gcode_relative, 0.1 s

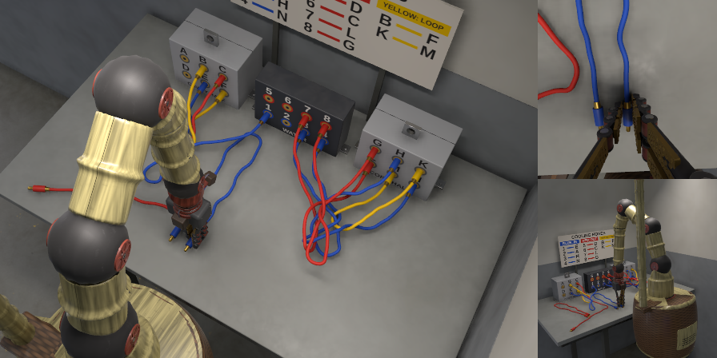R 380 72 19, 0 0 -100, 0 -100 0, 15. Base. Camera -112 -385 1450, 44 23 -87, 50 -86 2

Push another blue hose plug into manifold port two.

G91 G1 X0.4 Y0.6 Z11.6 A0.4 B1.0 C0.0 S0.0
